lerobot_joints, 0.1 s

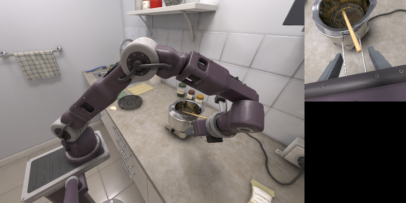R joints 45 44 3 71 34 76 66, 504 -227 123, 30 50 -81, 86 -52 0, 66. Camera 162 -388 495, 49 67 -56, 81 -59 0
{"j1.pos": 45.0, "j2.pos": 43.8, "j3.pos": 2.5, "j4.pos": 71.4, "j5.pos": 34.3, "j6.pos": 75.9, "j7.pos": 66.1, "grip.pos": 60}

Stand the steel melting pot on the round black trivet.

{"j1.pos": 44.1, "j2.pos": 44.5, "j3.pos": 2.7, "j4.pos": 73.8, "j5.pos": 35.3, "j6.pos": 72.8, "j7.pos": 65.2, "grip.pos": 60}
